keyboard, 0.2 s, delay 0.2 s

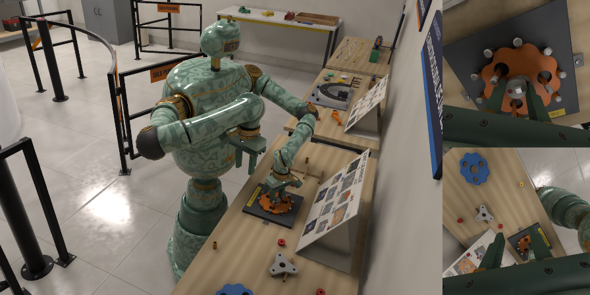R 97 620 849, 1 100 -1, -72 1 69, 42. L 264 929 1054, -1 100 1, -85 0 -52, 35. Base. Camera 968, 2 54 84, 100 -4 0

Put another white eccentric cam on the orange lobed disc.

R> a1 f16 s13 q8 z21 L> r1 w1 z15
